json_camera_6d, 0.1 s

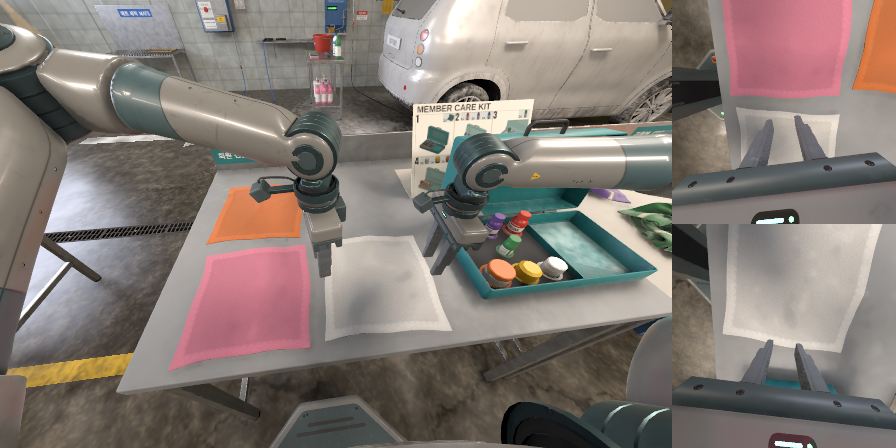R 229 88 531, 0 71 70, -8 -70 71, 40. L -30 81 479, 0 71 70, -28 -68 68, 40. Base. Head -7 45. Camera 1350, 0 -71 -71
{"right": {"position": [0.229, 0.088, 0.531], "rotation": [-0.997, 0.061, -0.057, -0.083, -0.701, 0.709], "gripper": 0.040}, "left": {"position": [-0.030, 0.081, 0.479], "rotation": [-0.961, 0.194, -0.196, -0.275, -0.675, 0.684], "gripper": 0.040}, "base": [0.000, 0.000, 0.000], "head": [-0.120, 0.781]}

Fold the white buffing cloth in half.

{"right": {"position": [0.229, 0.100, 0.543], "rotation": [-0.997, 0.059, -0.058, -0.083, -0.703, 0.707], "gripper": 0.040}, "left": {"position": [-0.016, 0.089, 0.503], "rotation": [-0.995, 0.067, -0.068, -0.096, -0.705, 0.703], "gripper": 0.040}, "base": [0.000, 0.000, 0.000], "head": [-0.120, 0.781]}
